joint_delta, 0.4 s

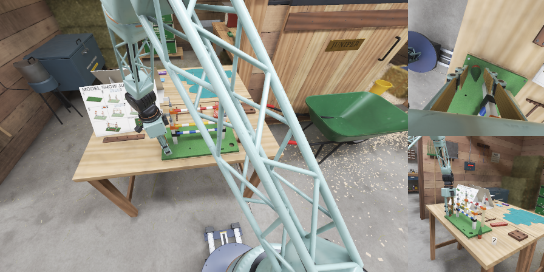R joints -42 42 112 -14 28 120, 583 438 61, 5 -11 -99, 91 42 0, 52. Torso joints 146. Base. Camera 59 213 754, 66 2 -75, 4 -100 0

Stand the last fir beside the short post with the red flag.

R496463491519545482500
